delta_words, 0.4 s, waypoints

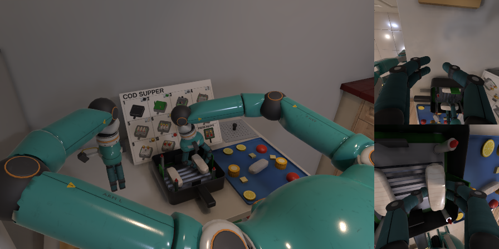R 50 647 791, 29 95 13, 87 -32 39, 31, tips 0 -25 145, 12 23 146, -12 23 146. L -208 548 578, 1 100 0, -40 0 92, 24, tips 0 20 145, 12 -20 147, -12 -20 146. Base. Camera 712, 0 52 86, 100 0 0

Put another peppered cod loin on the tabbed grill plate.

R left 2 down 25 near 1 tipaway 0 close 15t500518494i500487496m500486496 L right 0 open 1t500500500i500500500m500501500 B500500500
